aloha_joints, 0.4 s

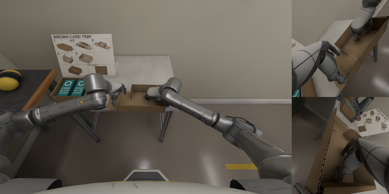R joints 33 30 -51 106 40 -61 -9, 592 -43 7, 17 -7 -98, 35 94 0, 27, tips 15 21 122, 17 80 122, 7 47 80, -11 44 71. L joints 36 51 -56 128 31 -73 52, 546 150 94, -4 1 -100, -91 42 4, 58, tips 10 -1 133, 16 -102 136, 7 -47 80, -11 -43 71. Torso joints 758. Base. Head 0 52. Camera 126 0 649, 62 0 -79, 0 -100 0
[0.620, 0.896, -0.976, 2.235, 0.540, -1.271, 0.905, 0.56, 0.010, -0.001, 0.133, 0.016, -0.102, 0.136, 0.007, -0.047, 0.080, -0.011, -0.043, 0.071, 0.576, 0.525, -0.891, 1.847, 0.698, -1.072, -0.163, 0.26, 0.015, 0.021, 0.122, 0.017, 0.080, 0.122, 0.007, 0.047, 0.080, -0.011, 0.044, 0.071, 0.758, 0.000, 0.000, 0.000, 0.002, 0.908]

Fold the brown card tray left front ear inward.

[0.627, 0.985, -1.012, 2.413, 0.716, -1.412, 0.913, 0.56, 0.011, 0.000, 0.133, 0.016, -0.102, 0.135, 0.007, -0.047, 0.080, -0.011, -0.043, 0.071, 0.579, 0.514, -0.907, 1.816, 0.692, -1.080, -0.165, 0.34, 0.015, 0.021, 0.122, 0.015, 0.096, 0.127, 0.007, 0.047, 0.080, -0.011, 0.043, 0.072, 0.756, 0.000, 0.000, 0.000, 0.002, 0.908]
